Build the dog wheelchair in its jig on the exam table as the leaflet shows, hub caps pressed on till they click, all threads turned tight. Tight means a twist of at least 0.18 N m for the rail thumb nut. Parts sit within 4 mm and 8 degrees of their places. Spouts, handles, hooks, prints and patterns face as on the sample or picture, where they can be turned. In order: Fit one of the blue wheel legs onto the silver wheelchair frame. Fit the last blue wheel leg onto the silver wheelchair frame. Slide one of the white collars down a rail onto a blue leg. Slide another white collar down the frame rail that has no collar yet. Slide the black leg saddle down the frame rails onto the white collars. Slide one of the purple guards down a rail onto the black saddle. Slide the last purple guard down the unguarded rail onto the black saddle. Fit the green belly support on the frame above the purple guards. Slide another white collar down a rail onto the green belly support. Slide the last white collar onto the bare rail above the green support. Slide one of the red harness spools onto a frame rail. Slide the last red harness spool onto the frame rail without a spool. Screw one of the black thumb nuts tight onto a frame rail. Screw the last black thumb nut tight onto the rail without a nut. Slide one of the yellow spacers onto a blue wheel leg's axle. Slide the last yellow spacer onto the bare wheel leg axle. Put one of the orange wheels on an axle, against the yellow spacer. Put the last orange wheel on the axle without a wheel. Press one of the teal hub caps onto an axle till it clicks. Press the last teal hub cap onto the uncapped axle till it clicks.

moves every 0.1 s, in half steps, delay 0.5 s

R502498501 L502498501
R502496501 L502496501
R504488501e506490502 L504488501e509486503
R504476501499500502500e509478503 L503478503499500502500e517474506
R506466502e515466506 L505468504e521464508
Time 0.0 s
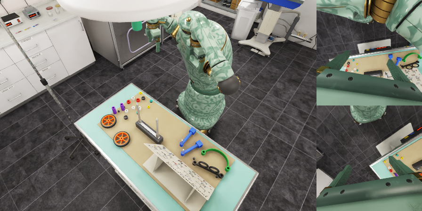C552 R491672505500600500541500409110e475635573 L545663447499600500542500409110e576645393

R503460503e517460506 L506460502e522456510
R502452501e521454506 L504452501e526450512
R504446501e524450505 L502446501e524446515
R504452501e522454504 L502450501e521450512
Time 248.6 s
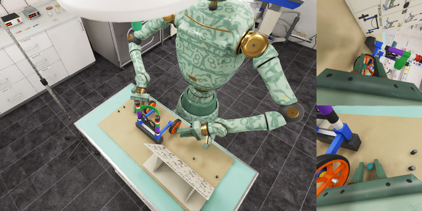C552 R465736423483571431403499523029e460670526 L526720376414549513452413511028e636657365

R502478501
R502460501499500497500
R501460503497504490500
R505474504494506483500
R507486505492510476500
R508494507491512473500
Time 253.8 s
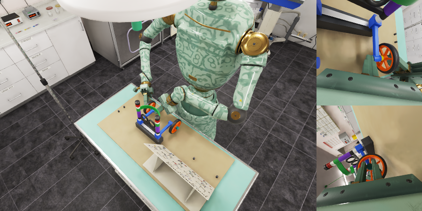C552 R480725427504524403521595524017e477679544 L494725415434575496452462579000e591679378

R507498494 L496498505
R501498498 L502498501
R497498503 L503498497
L503498497
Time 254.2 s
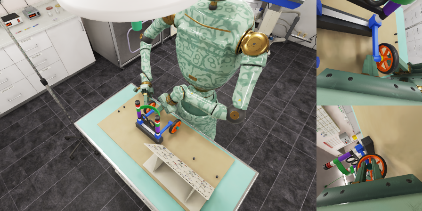C552 R481725426504524403521595524017e478679544 L493725415435576495451463579000e590680379

R497498503 L503498499
hold
hold
R499498502500500500511
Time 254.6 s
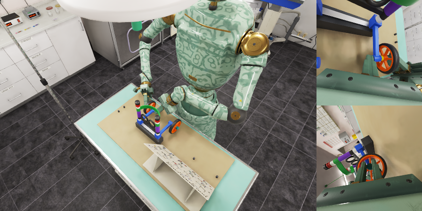C552 R481725426505523403521595524017e477678544 L494725415434575496452462579000e591679378

R500498500
hold
R502500501
hold
hold
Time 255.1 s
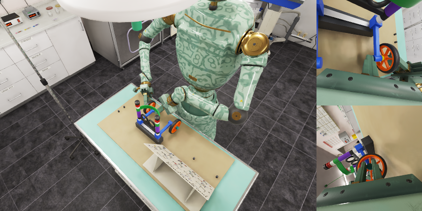C552 R481725427505523403521595524017e476678544 L494725415434575497452461579000e592679378

hold
R494496517 L517490494
R489492534 L531478490
R497484544 L534466495
R507474543 L529456502498500499540
R522462544e512472549 L525438513500500500540
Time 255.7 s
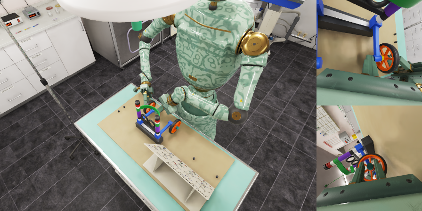C552 R481725427505523403521595524028e476678544 L494725415434575497452461579000e592679378

R536450545500500500532e524474556 L522426521500500500540
R545444546 L518434521500500500520
R547442547 L513450516
R537452537 L507474509
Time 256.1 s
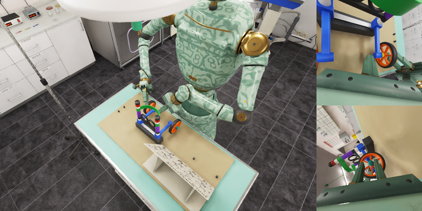C552 R480722434505524403521595524028e475674549 L500720413434575497452461579000e596678375

R525466524
R513482511 L499498502
hold
hold
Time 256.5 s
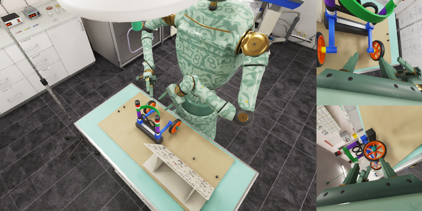C552 R487712443505524403522595525060e480669560 L504706417434575497452461579060e596676373

L500500500
hold
hold
hold
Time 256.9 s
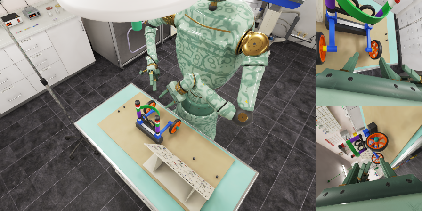C552 R492706448505524403522595524060e486665568 L505704418434575497452461579060e595676373

hold
hold
hold
hold
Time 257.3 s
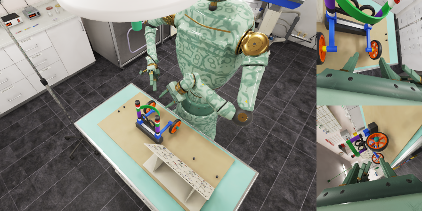C552 R492706448505523403522595524060e486665568 L505704418434575497452461579060e595676373

hold
hold
hold
hold
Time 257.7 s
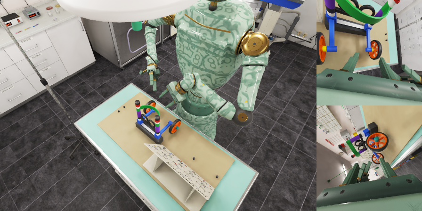C552 R492706448505523403522595524060e486665568 L505704418434575497452461579060e595676373

done
